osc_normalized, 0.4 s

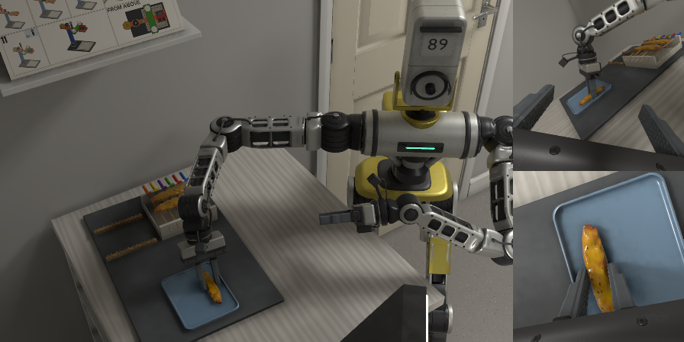R 424 -528 32, 32 18 -93, 48 -88 0, 25. L 316 -245 166, 10 -99 -12, -77 -1 -64, 110. Base. Camera 1477 -255 1258, -77 -10 -63, -10 99 -4

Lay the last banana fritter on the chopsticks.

[-0.002, -0.001, 0.076, 0.001, 0.001, -0.006, 0.57, 0.000, 0.000, 0.000, 0.000, 0.000, 0.000, -1.00, 0.000, 0.000, 0.000]
